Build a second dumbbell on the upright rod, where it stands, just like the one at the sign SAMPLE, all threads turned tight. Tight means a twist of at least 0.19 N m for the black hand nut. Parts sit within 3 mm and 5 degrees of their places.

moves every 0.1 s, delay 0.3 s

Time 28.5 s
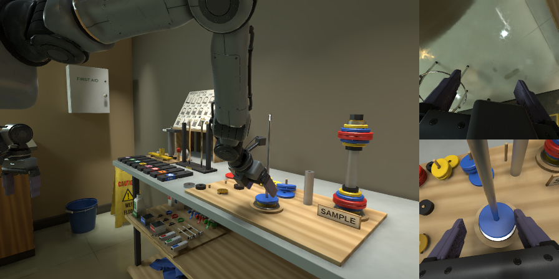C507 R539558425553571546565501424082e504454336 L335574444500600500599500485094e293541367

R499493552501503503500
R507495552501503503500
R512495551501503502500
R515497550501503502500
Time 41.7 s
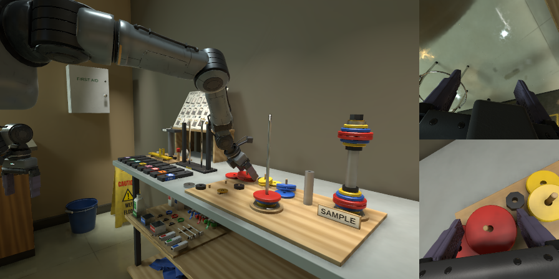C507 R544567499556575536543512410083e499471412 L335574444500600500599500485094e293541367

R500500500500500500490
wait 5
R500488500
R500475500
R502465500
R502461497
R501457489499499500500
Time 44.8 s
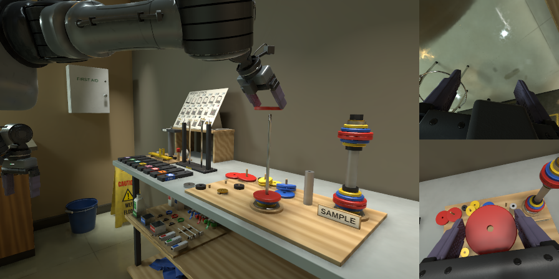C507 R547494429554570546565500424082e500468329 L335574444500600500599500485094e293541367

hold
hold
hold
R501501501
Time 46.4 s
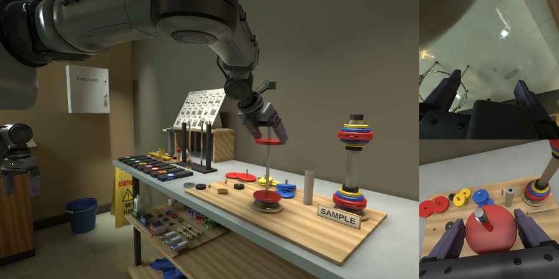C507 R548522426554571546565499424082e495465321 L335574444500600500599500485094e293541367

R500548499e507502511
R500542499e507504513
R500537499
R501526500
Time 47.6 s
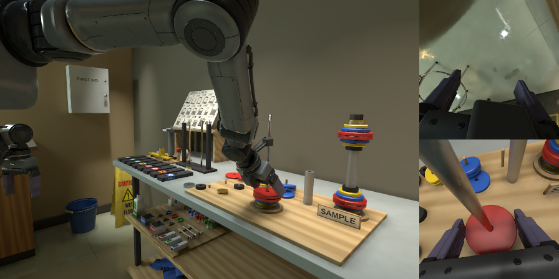C507 R548560426554571546565499424082e501467331 L335574444500600500599500485094e293541367

hold
hold
R492495499500502500500
R484490498499504500500
R477488500499509500500
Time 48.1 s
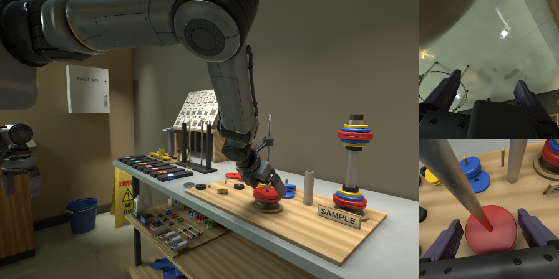C507 R548560426554571546565500424093e501467331 L335574444500600500599500485094e293541367

R474487505498514500490
R476487514498515500500
R480488522498515500500e522497552
R492490528497516500500e525491576
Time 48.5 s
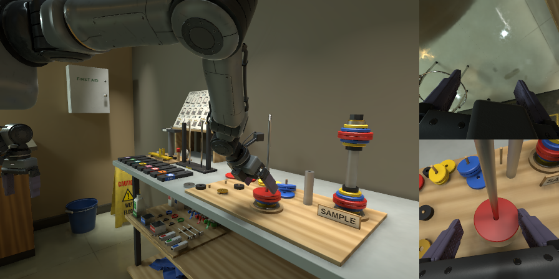C507 R540556425558572539557499418093e501466329 L335574444500600500599500485094e293541367

R505491535497517500500
R519492537497518499500
R529496534497518499500
R535498530497517500500
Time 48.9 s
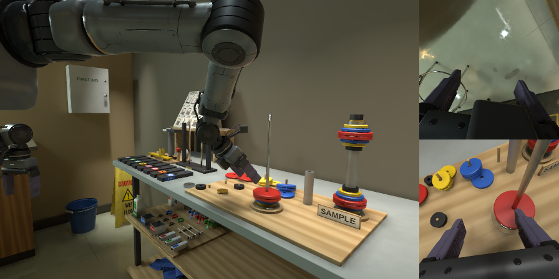C507 R533551436565573523537496407084e509465350 L335574444500600500599500485094e293541367

R539499527497515500500
R542499524498513500500
R544500521499512500500
R545501517499510500500
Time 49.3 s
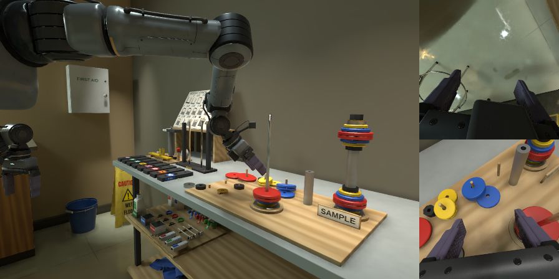C507 R547550450569573503512492401084e510460383 L335574444500600500599500485094e293541367

R545502516499508500500
R538502514
R528502511500501499500
R517502506
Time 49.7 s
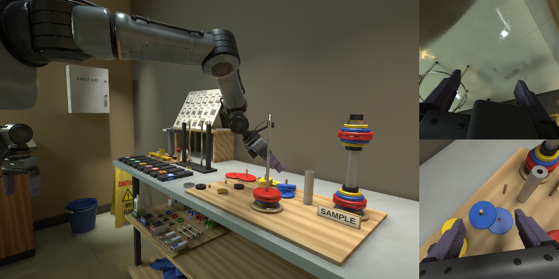C507 R566550458568573489495490401084e505462402 L335574444500600500599500485094e293541367

hold
R502500501500500500500
hold
hold
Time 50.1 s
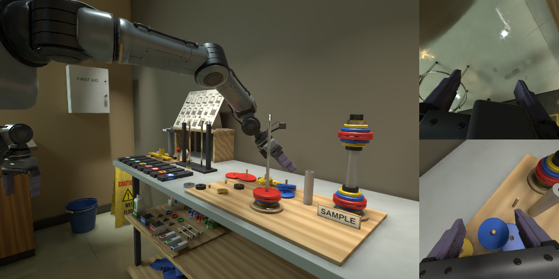C507 R576551462568572487492490401084e499467413 L335574444500600500599500485094e293541367

R499510501498496502500
R499520501495493503500
R499525500493492504500
R498526499494492504500
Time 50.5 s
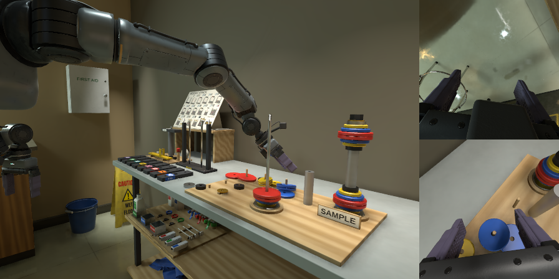C507 R577552463567573487493489401084e499467413 L335574444500600500599500485094e293541367

R498523497496494502500
R499518496
R499510498
R499503500
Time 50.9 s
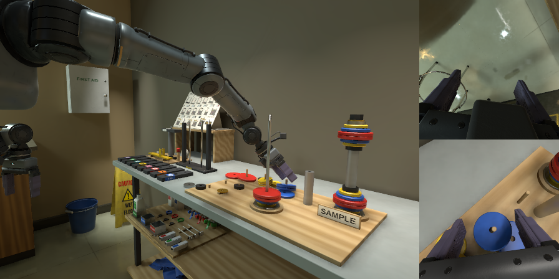C507 R576564462565575488506479402084e496475417 L335574444500600500599500485094e293541367

hold
hold
R500500500500500500460
R500500500500500500460
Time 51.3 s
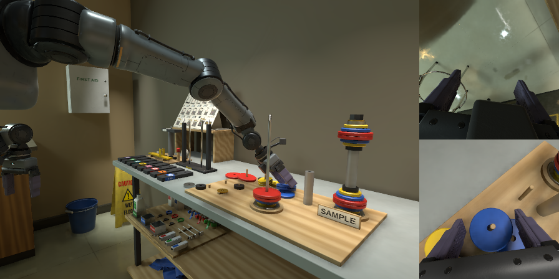C507 R576566461565575488507479402084e495476417 L335574444500600500599500485094e293541367

R500500500500500500460
hold
R500500500500500500460
R500500500500500500490
R500500500500500500490
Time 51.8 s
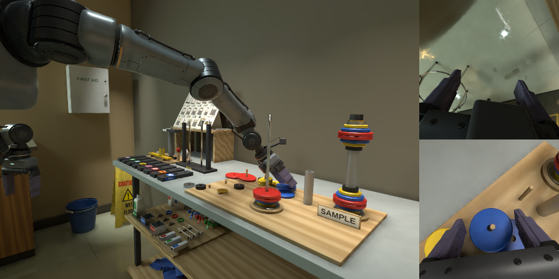C507 R576566461565575488507479402075e495476416 L335574444500600500599500485094e293541367

R500500500500500500490
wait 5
R500489500
R500477500
R501468500
R500463499
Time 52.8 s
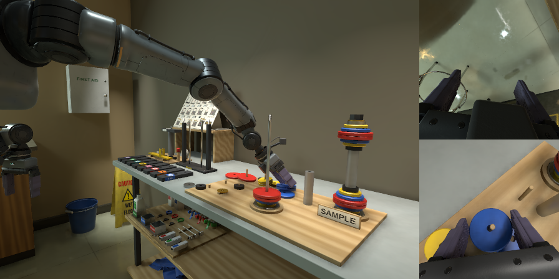C507 R576566461565575488507479402071e495476416 L335574444500600500599500485094e293541367

R498458496501497500500
R495453493503493500500
R493452489504491500500
R491453487504489500500
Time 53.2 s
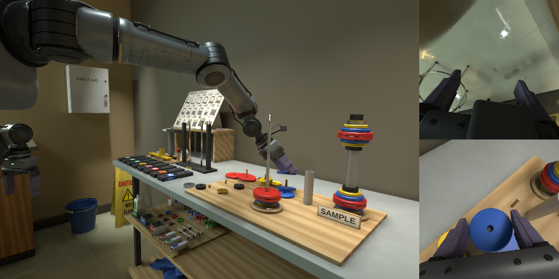C507 R575552461565575489507480402071e500467411 L335574444500600500599500485094e293541367

R489454487504487500500
R488455486505486500500
R487455485505485500500
R486455483505485500500
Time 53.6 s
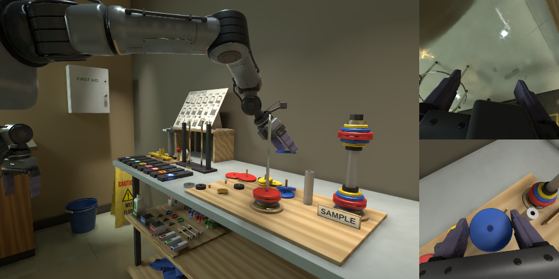C507 R572531456565576504522485404071e509456388 L335574444500600500599500485094e293541367

R485456482505485499500e495522450
R484458480505486499500e493526457
R481462477505487500500e491524460
R478467472505488500500e488517461
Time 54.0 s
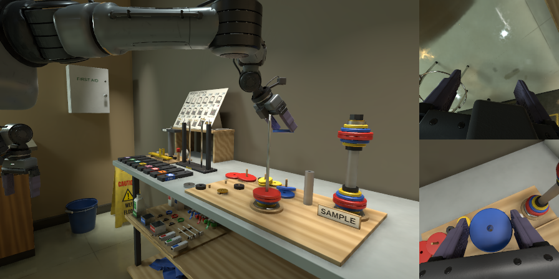C507 R565511449562574524544492410071e511460362 L335574444500600500599500485094e293541367

R476478467504489500500e484511457
R474489465503491500500e480506453
R477498470e482501462
R484503478e486498472
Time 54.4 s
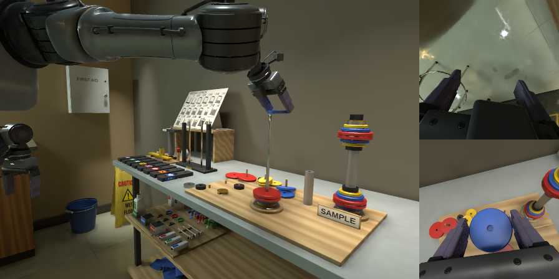C507 R556495438557571541560499420071e507470344 L335574444500600500599500485094e293542367

R492502489
R498500497500499500500
hold
hold
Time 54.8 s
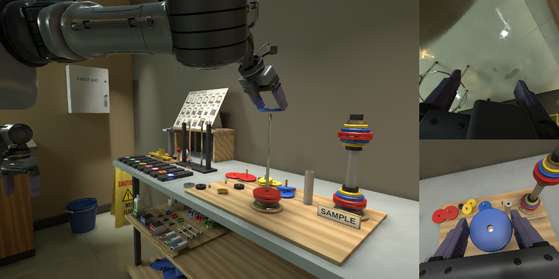C507 R547495425554570546565500424071e499471328 L335574444500600500599500485094e293541367

R500501501500500501500
R501502502499500502500e502492500
R501505502e501490500
R500509500e498494496
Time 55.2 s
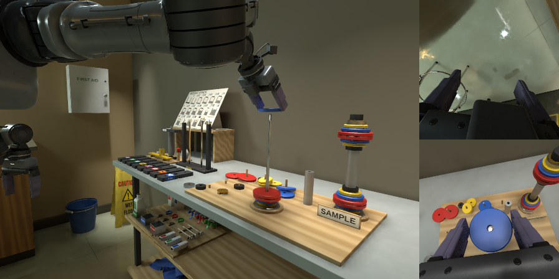C507 R547495425554571546565500424071e498471326 L335574444500600500599500485094e293541367

R500516499e495494491
R500525500e494493489
R500535500
R500543499
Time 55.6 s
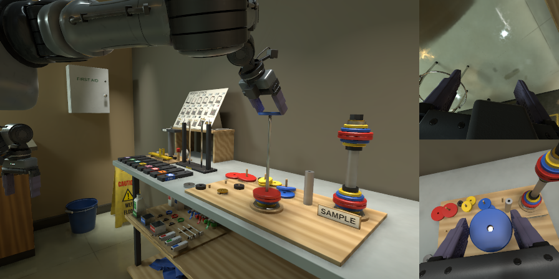C507 R547499426552572545565500424071e498468326 L335574444500600500599500485094e293541367

R499547500
R499547500e497505495
R500547499e498507497
R500547499e499508501
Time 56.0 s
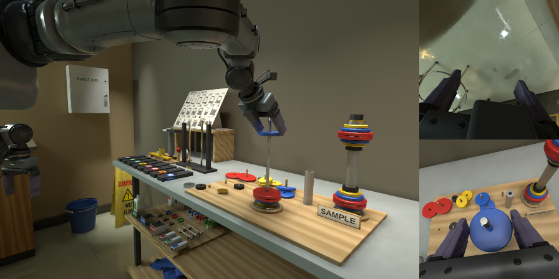C507 R547516426552572545565500424071e496467322 L335574444500600500599500485094e293541367

R500547500e502505504
R499547500e505502509
R499542499e506501510
R500535499e506502510
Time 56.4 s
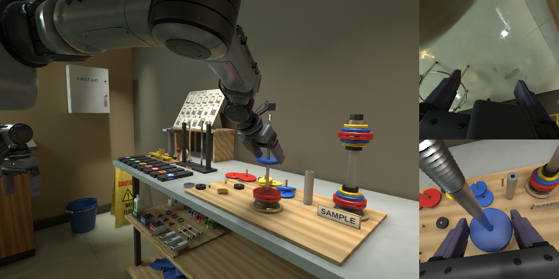C507 R547537426552572545565500424071e495469321 L335574444500600500599500485094e293541367

R500525500e505503510
R500516500500500500511e503503506
R500507500
hold
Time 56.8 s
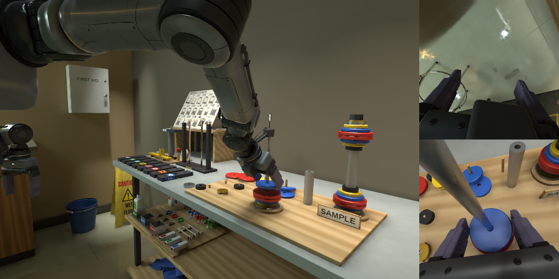C507 R547555426552572546565500424071e498470325 L335574444500600500599500485094e293541367

R500500500
hold
hold
hold
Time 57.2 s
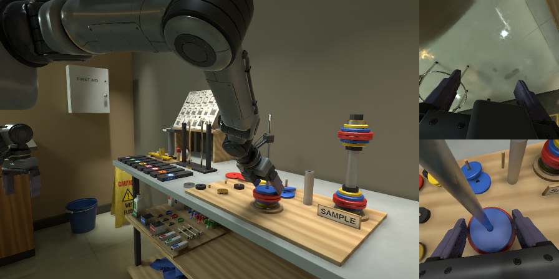C507 R547558426552572546565500424082e499471327 L335574444500600500599500485094e293541367

hold
R489493497
R477487495500500499488
R467485499500500498500e492499487
R463485509500500498500e498500496
R473487527501500497500
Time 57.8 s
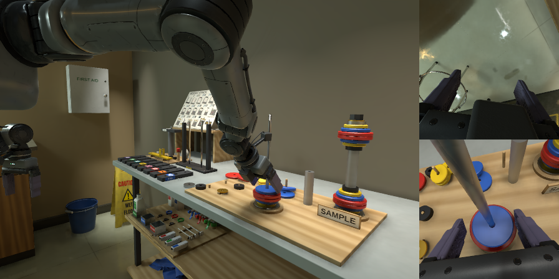C507 R544555425553572546565500424082e498470326 L335574444500600500599500485094e293541367

R487492541501500496500e525490542
R502495548500500496500e530484557
R512498549500500495500
R519499547501500495500
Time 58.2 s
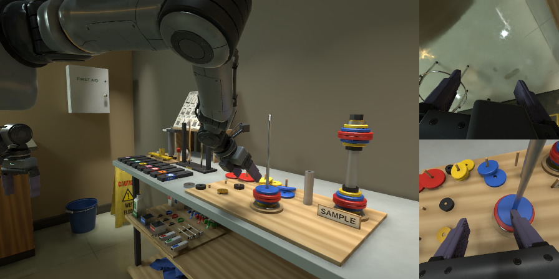C507 R531550432556569546565498424070e498470326 L335574444500600500599500485094e293541367

R523499545501500496500
R527501544500500496500
R529502543500500496500
R530502541501500497500
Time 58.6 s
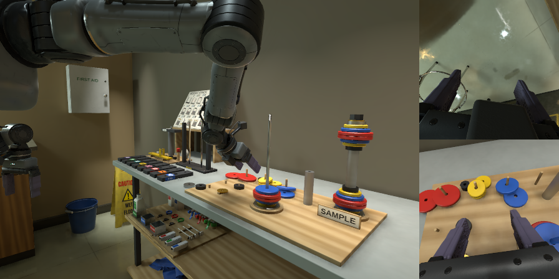C507 R537549453561565547565494424070e509465350 L335574444500600500599500485094e293542367

R530503538501500497500
R525504530
R517503522
R509502511
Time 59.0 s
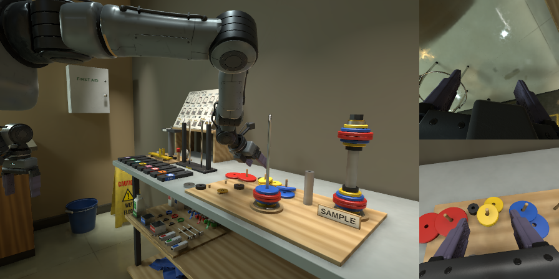C507 R550550473564561547564491424070e511464372 L335574444500600500599500485094e293542367

R503500503
hold
hold
R501510499500500498500
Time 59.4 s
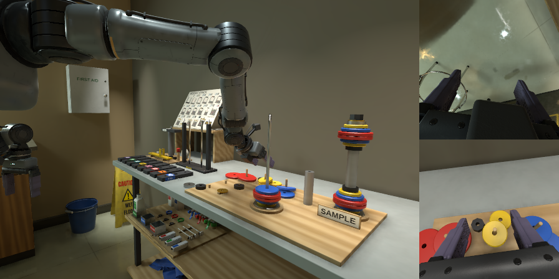C507 R556551481565560547564491424070e510465384 L335574444500600500599500485094e293542367

R503521499500500496500
R503528500500500496500
R505528500501500496500
R505522500
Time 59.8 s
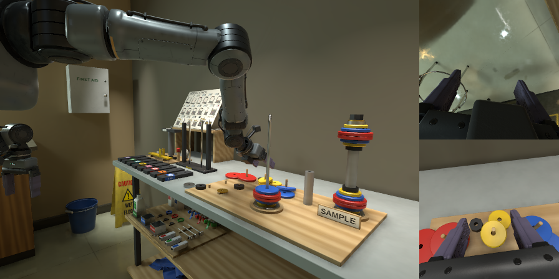C507 R557554481566559547564489424070e510465384 L335574444500600500599500485094e293542367

R503515499500500499500
R502508500
hold
hold
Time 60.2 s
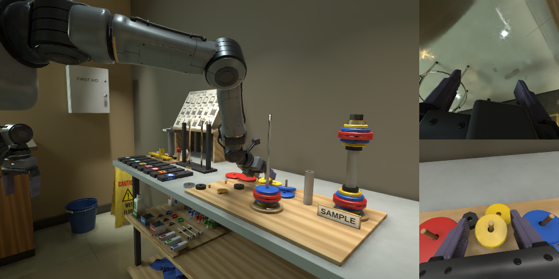C507 R559565481568555548563487424070e508470391 L335574444500600500599500485094e293542367

R500500500500500500460
R500500500500500500460
R500500500500500500460
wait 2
R500500500500500500460
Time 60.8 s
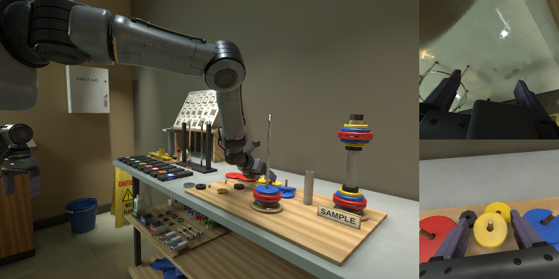C507 R559566481569555547563487424070e507471393 L335574444500600500599500485094e293542367

R500500500500500500490
R500500500500500500490
R500500500500500500490
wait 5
R500488500
R500475500
R500467499
